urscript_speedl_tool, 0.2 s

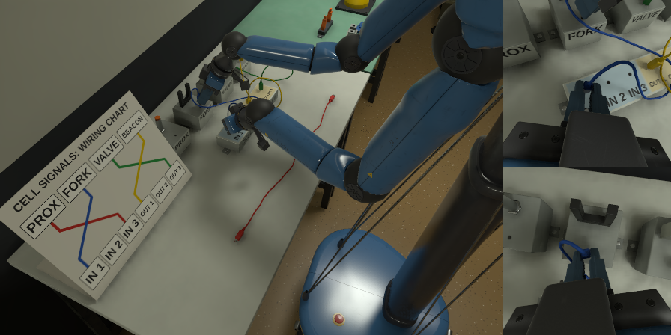R -161 788 967, -49 87 6, 10 -1 99, 12. L -71 805 863, -39 71 58, 83 0 56, 12. Base. Camera 886, -1 76 65, 100 1 0

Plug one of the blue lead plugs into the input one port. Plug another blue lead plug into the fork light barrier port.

speedl(in_tool([-0.016, 0.003, 0.027, 0.00, 0.00, 0.00]), a=5) # right
rq_move(255) # right
speedl(in_tool([-0.025, 0.000, 0.025, -0.02, 0.04, -0.03]), a=5) # left
rq_move(254) # left
set_base([0.000, 0.000, 0.00])
